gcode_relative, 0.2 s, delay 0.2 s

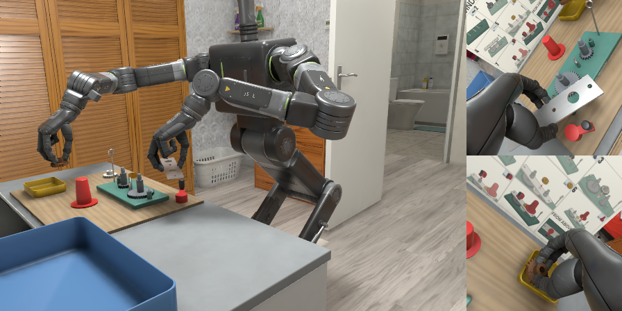R 660 -140 113, -1 0 -100, 100 7 -1, 14, tips 15 33 124, 24 62 125, 6 62 125, -10 43 56, -22 42 51. L 486 165 111, 0 0 -100, -88 47 0, 32, tips 17 -24 124, 24 -71 125, 7 -71 125, -10 -43 56, -22 -42 51. Base. Camera 996 966 361, -65 -72 -24, -74 68 -3

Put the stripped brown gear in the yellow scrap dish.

T1 G91 G1 X6.7 Y-8.9 Z-19.1 A0.0 B-0.2 C-1.8 S0.1
T1 M100 (thumb) 0.3 4.0 -1.0
T1 M100 (index) 0.6 -1.6 -0.1
T1 M100 (middle) 0.0 -1.0 -1.0
T2 G91 G1 X0.0 Y0.0 Z0.0 A0.0 B0.0 C0.0 S17.6
